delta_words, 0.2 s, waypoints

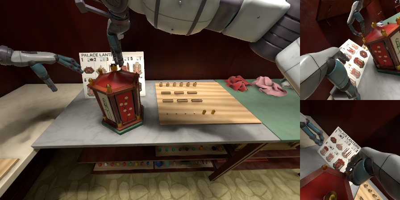R -145 154 487, 1 100 0, -37 1 93, 5, tips 21 46 152, 34 71 155, 9 71 154. L -408 227 449, 24 94 26, -65 35 -68, 119, tips 22 14 152, 30 -130 154, 6 -130 154. Base. Head -1 39. Camera 433, 0 63 78, 100 0 0

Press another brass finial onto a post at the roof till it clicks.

R left 1 down 5 tipaway 0 close 5t503522492i497487495m499490496 L right 0 tipaway 0 B500500500
